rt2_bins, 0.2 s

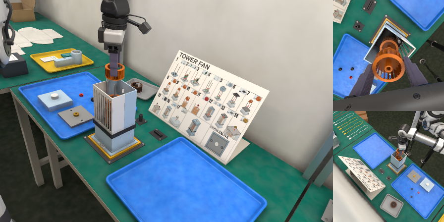R 537 -101 300, 1 0 -100, -81 -58 -1, 56. Base. Camera 36 -550 607, 74 38 -56, 52 -84 13

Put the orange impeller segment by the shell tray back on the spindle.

0 128 127 116 128 128 128 133 128 128 128
